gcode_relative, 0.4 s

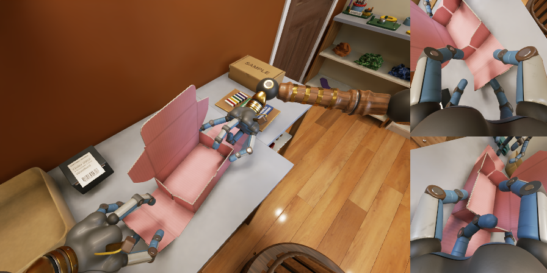R 608 -99 67, 0 89 -45, 100 1 0, 156, tips 0 -46 178, 72 0 179, 0 130 169, 26 -1 113. L 602 242 103, 10 -69 -72, -99 -14 0, 96, tips 0 58 179, 58 0 179, 0 -58 179, -56 1 177. Base. Camera 379 229 623, 44 -46 -77, -73 -68 -1

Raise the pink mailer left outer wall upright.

T1 G91 G1 X0.0 Y0.0 Z0.0 A0.0 B0.0 C0.0 S140.9
T2 G91 G1 X3.0 Y-20.7 Z12.5 A-0.1 B-0.4 C-0.3 S96.1
T2 M100 (ring) -0.8 -1.1 1.4
